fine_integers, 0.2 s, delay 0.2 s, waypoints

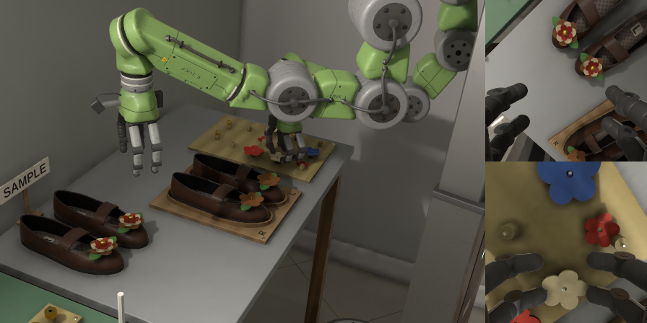R 393 -57 16, -3 1 -100, -87 49 3, 37, tips 18 -27 130, 18 26 131, -18 26 131, -18 -27 131. L 429 479 240, 0 0 -100, 85 -52 0, 77, tips 18 47 147, 18 -47 147, -18 -47 147, -18 47 147. Base. Camera -336 1298 883, 46 -73 -50, -82 -56 6
39339,-5662,1580,15836,-26915,-431,3678,1844,-2693,13046,1842,2585,13051,-1842,2631,13075,-1842,-2656,13074,42866,47898,24043,-27345,-15387,1,7731,1842,4671,14670,1842,-4661,14658,-1842,-4688,14676,-1842,4681,14658,0,0,0

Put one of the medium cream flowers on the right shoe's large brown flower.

39391,-5665,2009,15836,-26916,-428,3572,1844,-2724,13043,1842,2573,13058,-1842,2441,13075,-1842,-2468,13074,42871,47937,24024,-27399,-15343,44,7790,1842,4736,14670,1842,-4634,14652,-1842,-4740,14670,-1842,4648,14658,-14,-11,-5
